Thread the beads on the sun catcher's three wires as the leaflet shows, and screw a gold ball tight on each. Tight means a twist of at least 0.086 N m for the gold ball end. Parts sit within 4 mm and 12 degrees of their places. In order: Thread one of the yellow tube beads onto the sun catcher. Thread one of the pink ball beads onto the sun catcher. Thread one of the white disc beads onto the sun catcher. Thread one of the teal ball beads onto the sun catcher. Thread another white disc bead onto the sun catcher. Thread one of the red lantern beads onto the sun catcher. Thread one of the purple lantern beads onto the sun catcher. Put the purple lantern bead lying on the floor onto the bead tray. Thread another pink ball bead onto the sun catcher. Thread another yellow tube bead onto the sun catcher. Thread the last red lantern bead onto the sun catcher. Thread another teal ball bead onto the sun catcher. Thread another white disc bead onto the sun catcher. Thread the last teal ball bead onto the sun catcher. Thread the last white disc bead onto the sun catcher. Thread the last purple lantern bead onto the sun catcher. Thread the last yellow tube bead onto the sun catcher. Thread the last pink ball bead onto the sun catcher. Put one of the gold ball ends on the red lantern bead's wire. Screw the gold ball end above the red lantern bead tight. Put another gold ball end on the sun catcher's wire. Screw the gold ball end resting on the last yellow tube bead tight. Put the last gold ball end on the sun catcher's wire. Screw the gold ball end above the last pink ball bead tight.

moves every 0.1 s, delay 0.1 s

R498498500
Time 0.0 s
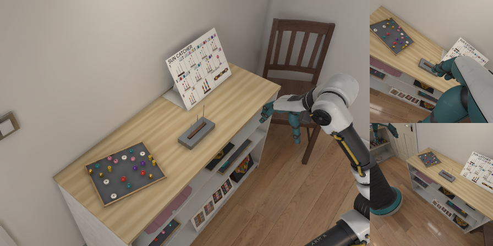C546 R570676414500600500431500572096t515488623i521606624m504606625r487607622l472604602e620683352

Rm500498500
Ri498500500m500481499r500489501l500498501
Ri496500500m500456485r500458494l502476507
Ri495500500m502444462r502436467l506446496
Rm502457456r503448447l507438468
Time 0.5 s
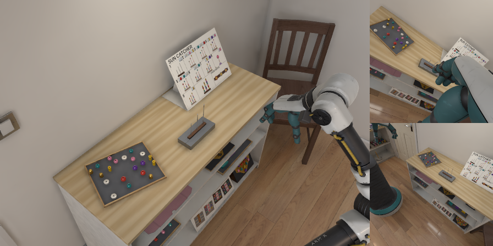C546 R570676414500600500431500572087t515488623i518605624m504574618r487579621l473591608e620683352

Ri498500500m502481468r502475456l504461454
Rl502488462
Rm500499494
Rm500500495r500501495l501500494
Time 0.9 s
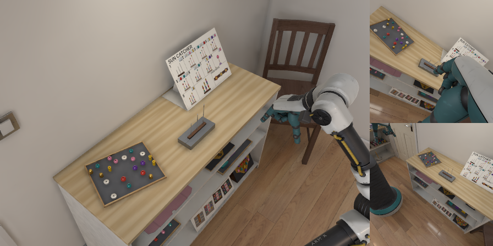C546 R570676414500600500431500572072t515488623i516605624m506544579r490539571l478539563e620683352

Rl500500498
R498499501
R498500503
R498502506500500501500
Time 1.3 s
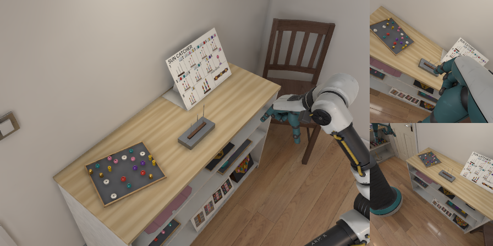C546 R570676415500600500431500572072t515488623i516605624m506544574r490540567l478539560e620683352

R497503509
R496504513500499502500
R496505515
R495507517500499502500
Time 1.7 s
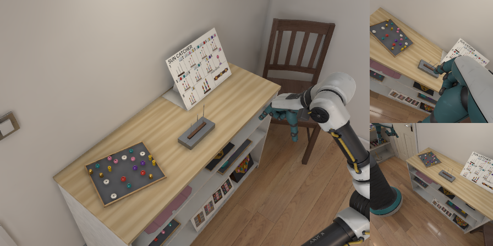C546 R569678419497600500430498571072t515488623i516605624m506544574r490540567l478539560e620686356

R494509519501500502500
R493511522500500503500
R492512524500500503500
R490515526500499503500
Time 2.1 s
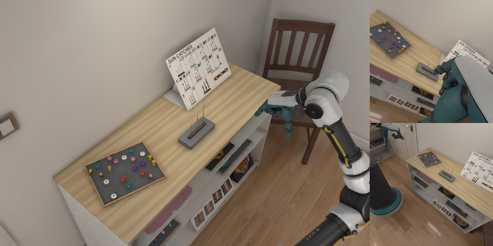C546 R568682427494600500430496571072t515488623i516605624m506544574r490540567l478539560e618692363

R488517527500499503500
R486519528499500503500
R484522529499500504500
R481524530499500504500e479531530
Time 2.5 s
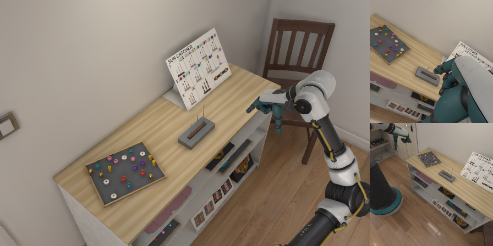C546 R564690438489599499430493571072t515488623i516605624m506544574r490540567l478539560e614700373

R478527531498499504500e478528526
R477530530497500503500e477525523
R472532528497500503500e471532526
R469534527497500502500
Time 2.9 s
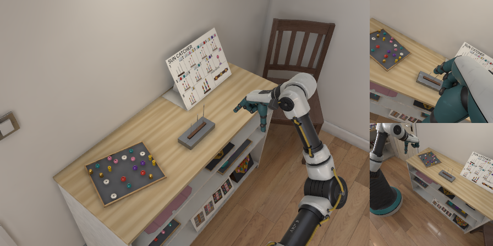C546 R555702451483598495430492571072t515488623i516605624m506544574r490540567l478539560e605712385

R466536525497500502500
R463537522497499502500
R460540519496499502500
R456541516496499502500
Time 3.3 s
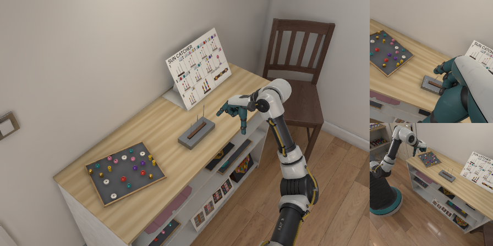C546 R541718461480598490429493570072t515488623i516605624m506544574r490540567l478539560e591725394

R453542512495499501500
R451542509495499500500
R448542505496499500500
R446542501497500499500
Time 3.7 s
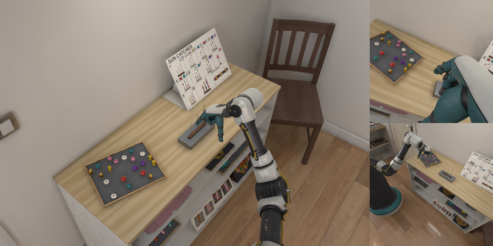C546 R523735467479596482428497570072t515488623i516605624m506544574r490540567l478539560e574738400

R445541498498501499500
R445539496499501499500
R444538493500502498500
R444536490501502498500
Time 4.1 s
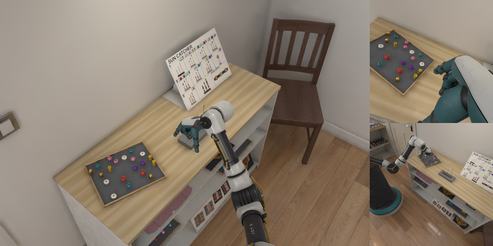C546 R500752467480596479429500570072t515488623i516605624m506544574r490540567l478539560e555749399

R445533486502502498500
R447531483502501498500
R449528480502501498500
R451525478502501498500
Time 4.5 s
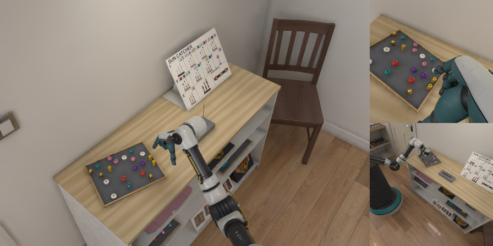C546 R478766462482597481430501572072t515488623i516605624m506544574r490540567l478539560e536759393

R454522476502501498500
R456519474502500498500
R458516472502500498500
R461513472502500498500
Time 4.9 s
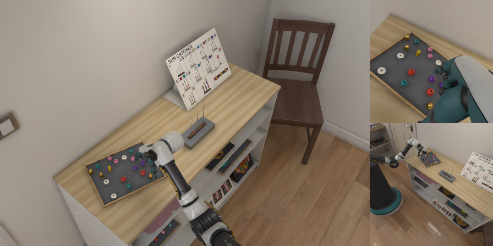C546 R460776453485597483431502572072t515488623i516605624m506544574r490540567l478539560e521765384

R465511473503500498500
R468509473503500498500
R470507474
R473505475502499499500
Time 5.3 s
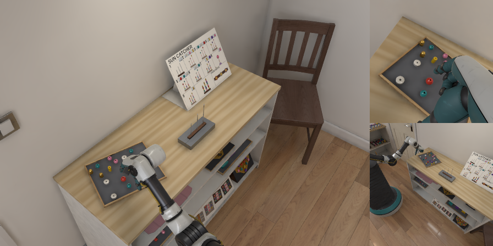C546 R447780444488598486431501572072t515488623i516605624m506544574r490540567l478539560e509768374

R477504477502499499500
R480502478502499499500
R482501481502500499500
R485500484
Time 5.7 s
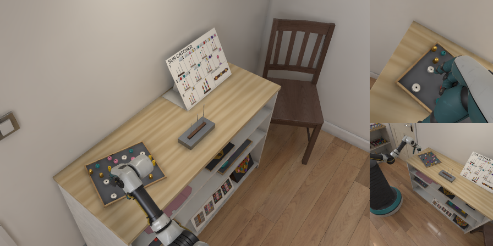C546 R436783435489599488430501572072t515488623i516605624m506544574r490540567l478539560e501768366

R488500487501499499500
R491499489501499500500
R494498492
R497498495
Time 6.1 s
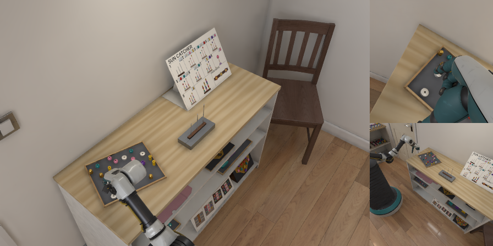C546 R432783431490599490430500571072t515488623i516605624m506544574r490540567l478539560e497768361

hold
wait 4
R500497498
R500496497
hold
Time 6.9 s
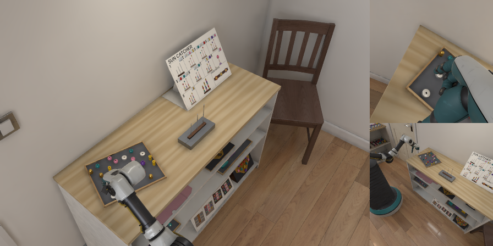C546 R431783430490599490430500571072t515488623i516605624m506544574r490540567l478539560e497768360

hold
hold
B502499500
B507495500
B515489501
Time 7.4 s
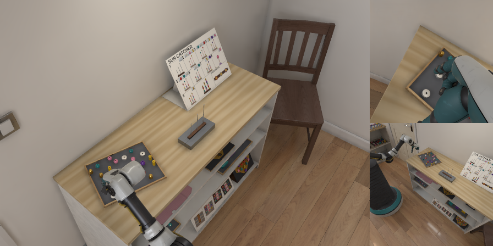C546 R431783429490599490430500571072t515488623i516605624m506544574r490540567l478539560e497768360

B524483502
B532478502
B538474502
R500500501 B543470502
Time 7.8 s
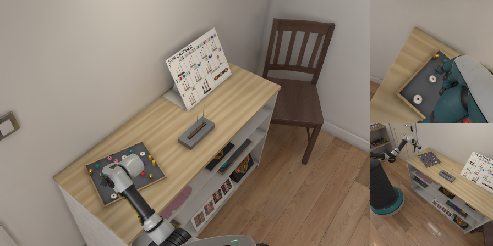C546 R429782439490599490430500571072t515488623i516605624m506544574r490540567l478539560e495768371

B545468503
B547467503
B545469502
B543470502
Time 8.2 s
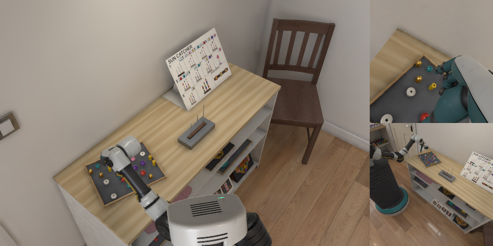C546 R424783461490599490429500570072t515488623i516605624m506544574r490540567l478539560e491768392

B538474502
B532478502
B526482502
B518488501
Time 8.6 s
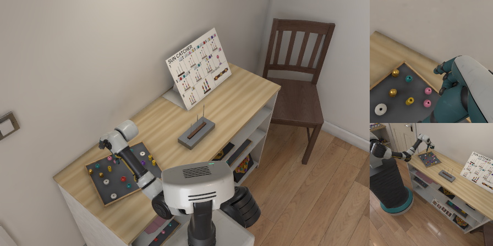C546 R421783478490599490429500570072t515488623i516605624m506544574r490540567l478539560e487769411

B508494500
hold
hold
hold
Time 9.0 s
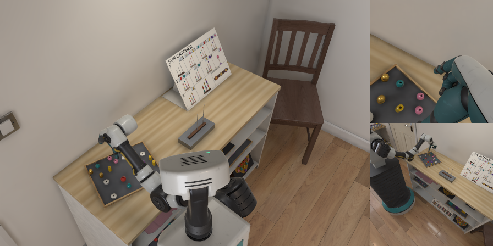C546 R419783485490599490428500570072t515488623i516605624m506544574r490540567l478539560e486769416

hold
hold
hold
hold
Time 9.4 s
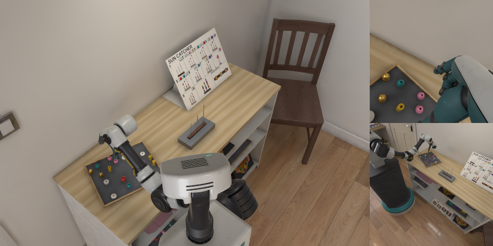C546 R419783485490599490429500570072t515488623i516605624m506544574r490540567l478539560e486768417

hold
hold
hold
R500501499
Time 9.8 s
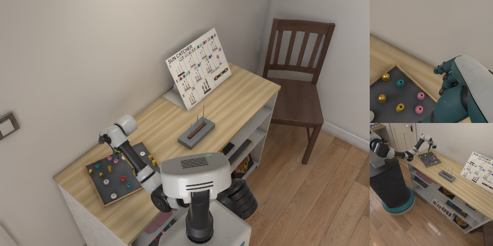C546 R419783485490599490429500570072t515488623i516605624m506544574r490540567l478539560e486768417

R500508499e500509501
R500517499e499519502
R500525498e498527502
R500522499500500500500e497527502
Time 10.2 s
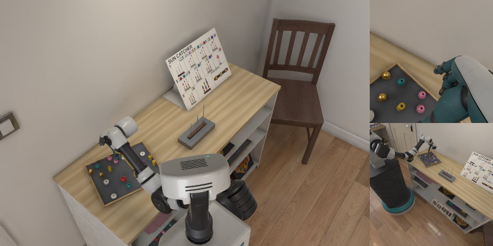C546 R419787485490599490429500570072t515488623i516605624m506544574r490540567l478539560e486772417

R500516499e496525503
R500507498e496518503
R500499498
hold
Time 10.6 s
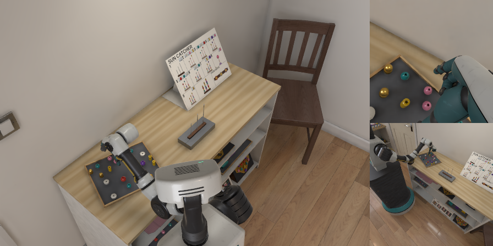C546 R419795485490599489429501570072t515488623i516605624m506544574r490540567l478539560e485782417

hold
hold
hold
R500500498t500505501i499495501
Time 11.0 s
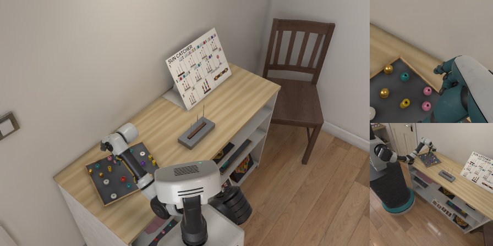C546 R419794485490599490429500570072t515488623i516605624m506544574r490540567l478539560e484782417

Rt500512501i499489501
R500500496t500512501i500488501
R499500496t500513500i500487500
R499501496t500512500i500487500
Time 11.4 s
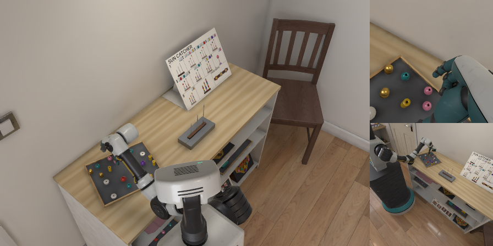C546 R419795485490599490429500570056t515498624i515595625m506544574r490540567l478539560e484782417

R499500497501501500500t500513500i500487500
R500501496t500513500i500487500
R499500496t500512500i500488500
R499501495t500510500i500488500
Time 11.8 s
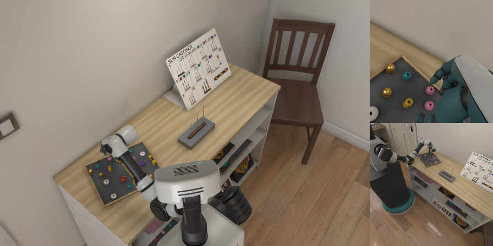C546 R419795484490599490429500571034t515513624i515579625m506544574r490540567l478539560e484783415

R499501495t500509500i500490500
R499501495500501500500t500509500i500495500
R499501495t500503500i500496500
R499501495t500503500i500498500
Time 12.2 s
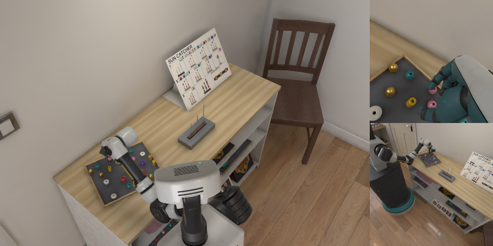C546 R418796482490599490429500571016t515524624i515567625m506543574r490540567l478539560e484784414

R500501496t500502499i500496499r500500499l501500499
R500501496t501507498i501492498m500500497r500500497l501500497
R500501496500501500500t500502500i500498500m501500500r500500499l501500500
R499501496t500504499i500496499m500500499r500500498l500500499
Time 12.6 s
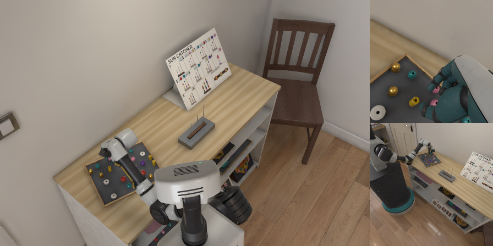C546 R418797481490599490430500571010t516529624i516563625m506543574r490540566l479539559e484784413

R499500496t500505499i500496499m500500497r500500497l500500498
R499500496t499498501i499504501m500500501r500500501l500500501
R500500496m500500502
R500500496m500500502r500500502l500500502
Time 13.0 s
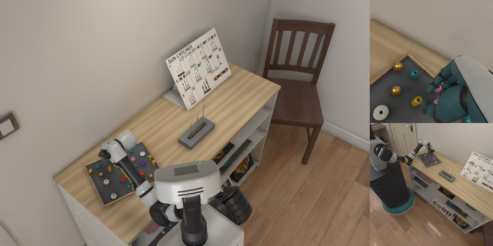C546 R418798480490599490430500572004t516533623i516559624m506543571r490540563l479539557e484785411

R500500497m500500501r500500501l500500501
R499499498
hold
hold
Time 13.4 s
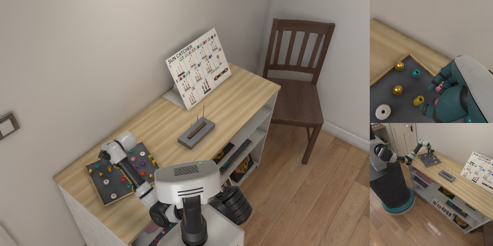C546 R417799479490599490430500572011t515528625i515565626m507543574r490540566l478539559e484785411

hold
R500504497
R499509496
R499513497
R499512499
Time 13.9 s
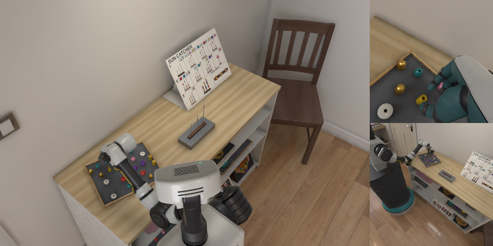C546 R417802479490599490430500572011t515528625i515565626m507543574r490540566l478539559e484786410

R501514499
R501514499t501506500i501494500
R500510498
R500504499t500506500i501494500
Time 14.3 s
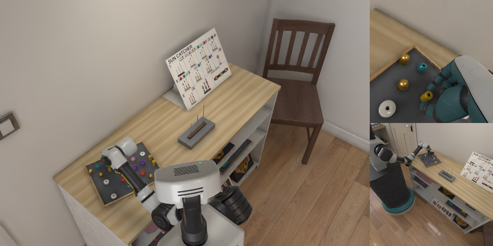C546 R417808479490599490430500572008t515531625i515563626m507543574r490540566l478539559e486788409

Rt500505500i501494500
Rt500503499i500497499
Rt501507497i501493497m500500498r500500498l500500498
Rt500509496i501491496m500500497r500500497l501500497
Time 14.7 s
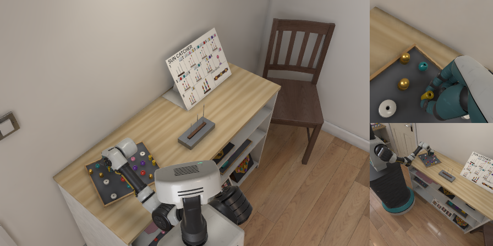C546 R417808479490599490430500572003t515533625i516560626m507543574r490540566l478539559e486788408

Rm500500497
R503495500m500500497r500500497l501501497
R508489503t501509498m500500497r500500497
R518482510m500500497l501501498
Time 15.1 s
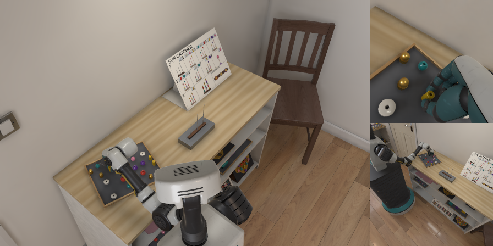C546 R418808479490599490430500572002t515534624i516559625m507544570r490540562l479540556e486788409

R528478517m500500497r500500497l500500498
R538476523
R544475526m500500497r500501497l500500498
R547476528
